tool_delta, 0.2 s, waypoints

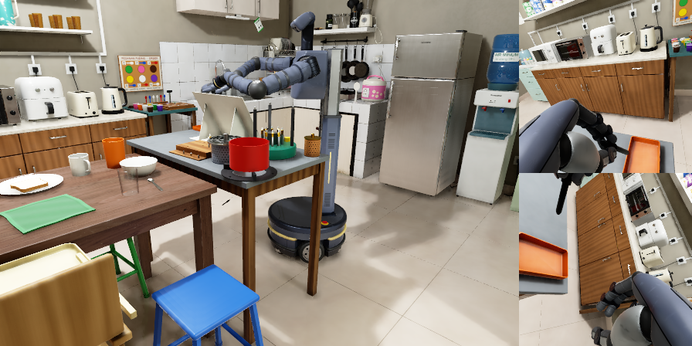R -266 285 2307, -12 92 36, -99 -8 -13, 21, tips 15 29 125, 23 65 126, 7 64 125, -10 40 66, -21 39 59. L -311 241 2118, -14 88 45, 97 21 -12, 1, tips 15 -39 124, 24 -55 126, 7 -55 125, -10 -43 56, -22 -42 51. Base. Camera 1248, 0 32 95, 100 0 0

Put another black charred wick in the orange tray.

R463474490505515504499t500500500i500499500m500500500r500500500l500500500 L502491531508507487499t502480492i497510496m499509496r500500500l500500500 B500500500
